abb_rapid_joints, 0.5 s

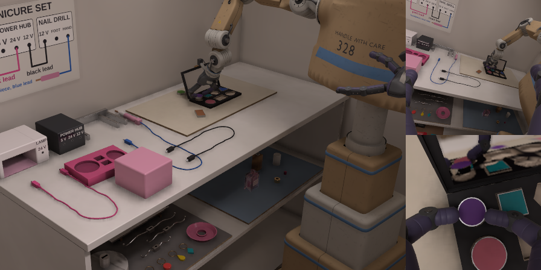R joints 20 94 -77 101 -40 -38 -76, 116 -697 32, -6 -54 -84, -99 11 0, 25, tips 0 -23 131, 0 19 131. L joints 77 74 -80 123 -8 38 -166, 341 137 422, 6 -100 -7, -92 -8 38, 126, tips 0 75 146, 0 -74 147. Torso joints 560. Base. Camera 1426 796 845, -60 -67 -45, -75 66 3
T_ROB_R: MoveAbsJ [19.5,94.2,-76.6,101.3,-39.6,-37.6,-76.3], vmax, fine, tool0;
T_ROB_R: g_MoveTo 25.2;
T_ROB_R: Set_thumb [0.0,-22.6,130.7];
T_ROB_R: Set_index [0.0,19.2,130.8];
T_ROB_L: MoveAbsJ [77.4,74.4,-80.4,122.7,-8.0,38.2,-166.4], vmax, fine, tool0;
T_ROB_L: g_MoveTo 126.1;
T_ROB_L: Set_thumb [0.0,74.6,146.0];
T_ROB_L: Set_index [0.0,-74.1,146.5];
Set_torso [560.4];
Set_base [0.0,0.0,0.0];

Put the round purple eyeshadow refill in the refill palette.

T_ROB_R: MoveAbsJ [18.8,93.1,-77.2,98.8,-37.2,-34.7,-78.1], vmax, fine, tool0;
T_ROB_R: g_MoveTo 10.3;
T_ROB_R: Set_thumb [0.0,-19.7,129.5];
T_ROB_R: Set_index [0.0,14.6,129.1];
